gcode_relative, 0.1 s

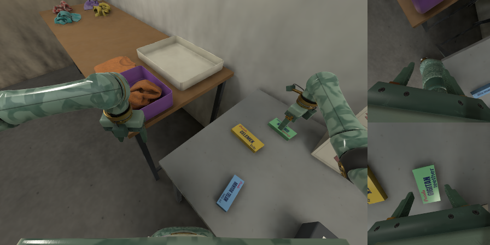R 549 -463 834, -1 1 -100, 52 -85 -1, 77. L 413 173 927, 1 0 -100, -3 -100 0, 70. Base. Head 0 52. Camera 145 0 1357, 62 0 -79, 0 -100 0

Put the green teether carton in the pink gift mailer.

T1 G91 G1 X0.5 Y0.3 Z-9.5
